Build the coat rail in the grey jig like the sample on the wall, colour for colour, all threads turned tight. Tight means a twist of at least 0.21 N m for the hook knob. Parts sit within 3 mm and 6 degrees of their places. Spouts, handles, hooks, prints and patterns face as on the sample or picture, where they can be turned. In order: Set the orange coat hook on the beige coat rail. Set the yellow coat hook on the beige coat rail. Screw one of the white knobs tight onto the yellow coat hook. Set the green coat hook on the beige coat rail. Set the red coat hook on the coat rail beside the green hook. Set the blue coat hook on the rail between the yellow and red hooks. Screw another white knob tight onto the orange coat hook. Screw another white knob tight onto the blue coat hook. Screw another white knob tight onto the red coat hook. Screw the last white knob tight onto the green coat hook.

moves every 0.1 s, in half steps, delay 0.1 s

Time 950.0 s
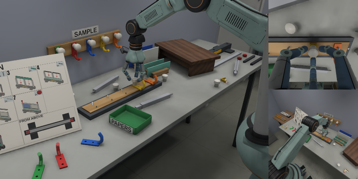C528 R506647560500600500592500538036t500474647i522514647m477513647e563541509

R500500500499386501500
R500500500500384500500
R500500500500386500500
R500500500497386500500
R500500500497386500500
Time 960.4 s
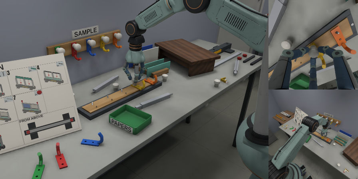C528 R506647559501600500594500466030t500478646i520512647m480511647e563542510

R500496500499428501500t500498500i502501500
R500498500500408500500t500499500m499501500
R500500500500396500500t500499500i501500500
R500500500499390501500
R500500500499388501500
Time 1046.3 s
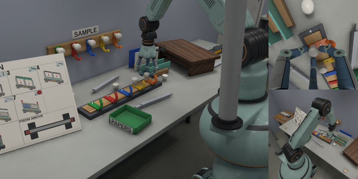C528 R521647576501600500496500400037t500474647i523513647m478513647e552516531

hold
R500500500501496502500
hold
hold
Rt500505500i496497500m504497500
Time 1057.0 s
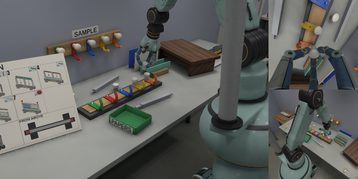C528 R518630566484597519436475573025t500482647i518512647m482511646e560499514

R477492482515400482500
R477492482515400482500
R477492482513400484500
R477492482513400484500
R477492482513402484500
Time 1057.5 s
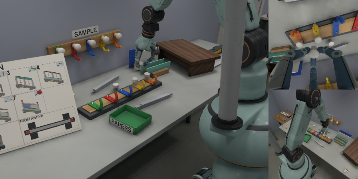C528 R512628561483597517402486487025t500482647i518512647m482511646e559498511

R476492480513400484500
R473492480510400483500
R472490478507400483500
R470490475507400483500
R467490474505400482500
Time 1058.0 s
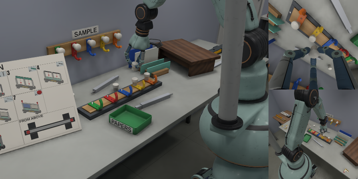C528 R505625555485598513452504412025t500482647i518512647m482511646e557498509

R462490470502400482500
R457494467498402484500
R452512463496408483500
R451536461493416483500
R463560472494436487500
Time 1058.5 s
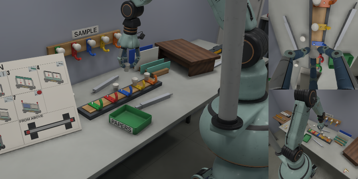C528 R495624546494600504541506409025t500482647i518512647m482511646e550501508

R484572487495460493500
R498560497497482500500
R500536500
R500516500500500500500t501514493i482487490m516491492
R500506500t501512495i485489492m513493494
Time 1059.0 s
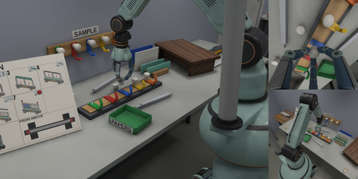C528 R490639542500600499570500428025t500482647i518512647m482511646e540512512

Ri485488492
hold
hold
hold
hold
R501506504500496500500
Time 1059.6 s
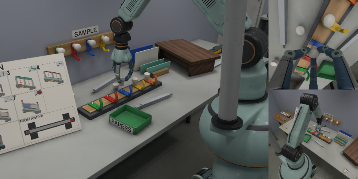C528 R490640542500600499569500428025t500481647i519511647m482511646e539512512

R503512508501492502500
R503516508501492502500
R502518506
R500520503502498499500
R500520500
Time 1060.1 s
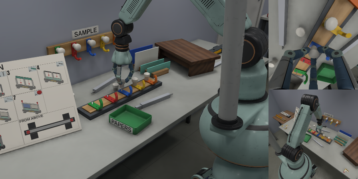C528 R490643544499600500573500431025t500481647i519511647m482511646e538514514

R500516500
R500514500
hold
Rt501513494i483489491m513491493
Rt501515493i481488490m515490492
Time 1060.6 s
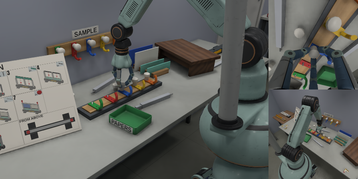C528 R490647544500600501573501432025t500482647i518512647m482511646e537516514

Rt501516492i479486488m517489490
R500504500t501517492m518488490
Rt501516492
R500504500500504500500t501516492
R500504500500528500500
R500504500500556500500
R503504500500586500500
R502504499500608500500
R502504499500620500500
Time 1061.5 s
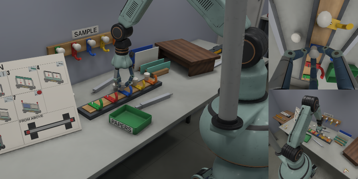C528 R490647544500600501551501414025t500482646i518511647m482511646e537516514

R502504499500622500500
R500504497500622500500
R500504497500622500500
R499504496500622500500
R499504496502620499500t501517492i478487488
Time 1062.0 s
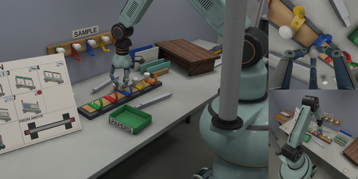C528 R491647544500600500437500422025t500481647i519511647m482511646e537516515

R498504497502620499500
R498504497500622500500
R498504497500622500500t501518491m518490490
R496504498500622500500t501518491
R496504498500620500500t501518491
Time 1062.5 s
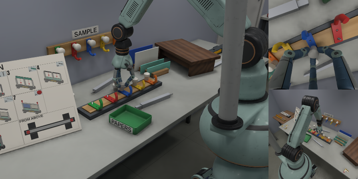C528 R491647543500600500403500523025t500481647i518511647m481510646e537516514

R496504498500622500500t501518491
R494504499502622499500t501518491
R496504501502622499500t501517491
R496504501503622500500t501517491m519491490
R496504501501622502500t501517492i480486488
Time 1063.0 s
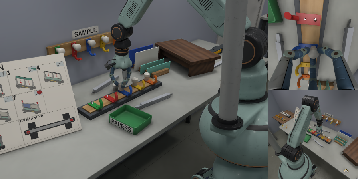C528 R491647543500600500477500597025t500481647i517511647m481510646e536516514

R497504502500620500500
R497504502500622500500
R497504502502620499500
R497504502502622499500
R498504504500622500500
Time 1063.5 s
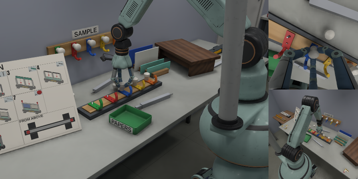C528 R490647543500600500578500562025t500481646i517511647m481511646e536516514

R500504503500614500500
R500504503500570500500
R498504501500526500500
hold
hold
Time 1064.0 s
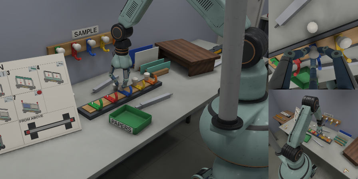C528 R490647543499600500600501491025t500482646i518512647m481511646e536516515

Rt501513495i485489492m515492493
R498502501t500504498i495496498m505497498
R498500501500496500500t500499500i501500500m499500500
R498498501500484500500t500497500i502501500m497501500
R500494500500458500500t500495500i504502500m496502500
R500490500500430500500
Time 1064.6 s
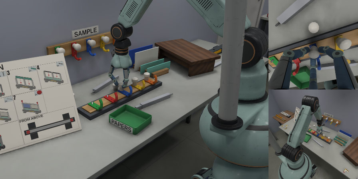C528 R490647544500600500600500500031t500479647i520513647m478512646e537516514

R502492499500404500500
R500498497498390501500t500497500i501500500m501500500
R499500498498384501500
R500500500500382500500
R502500499500382500500
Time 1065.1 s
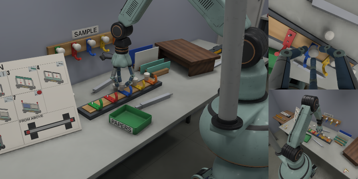C528 R490646543499600500558500581037t500474647i522514647m477513646e537515514

R502500499497382500500i500499500
R501500502497384500500
R501500502498384501500
R500500500500382500500
R500500500500382500500
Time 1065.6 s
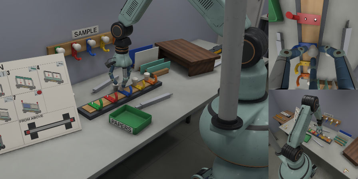C528 R490646543500600500454500589037t500474647i523513647m477513646e537515514

R500502500498384501500
R500502500498382501500
R500500500500382500500
R500500500500382500500
R500500500500382500500
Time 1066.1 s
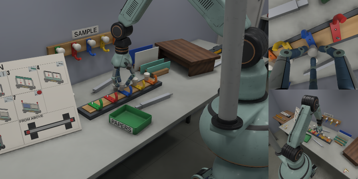C528 R490646543500600500400500500037t500474647i523513647m477513646e537515514

R500500500500384500500
R500500500497382500500
R500500500497382500500
R500500500500384500500
R500500500500382500500
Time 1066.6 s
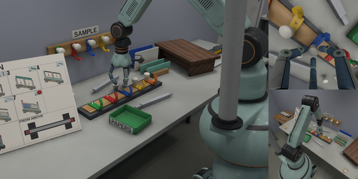C528 R490646543500600500454500411037t500474647i523513647m477513646e537516514

R500500500498382501500
R500500500498384501500
R500502500500384500500
R500504500500390500500
R500502500498430501500
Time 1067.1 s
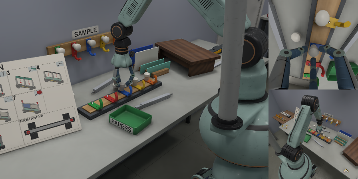C528 R490646543500600500557500418037t500474647i523513647m477513646e537515514

hold
hold
hold
R500502500t500505500i495497500m503498501
hold
R500502500500504500500t500505500i495497499m504498500
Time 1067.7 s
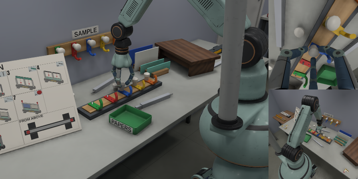C528 R490646543500600500572500431032t500476647i521512647m479512647e537516514

R500502500502512499500t500505500i499499499m505497500
R500502500502536499500t500501500m505497500
R500502500500564500500t500503499i494497498m504497498
R500502500500590500500t500509496i485492494m511493494
R500502500502610499500t500515493i479489490m517490490
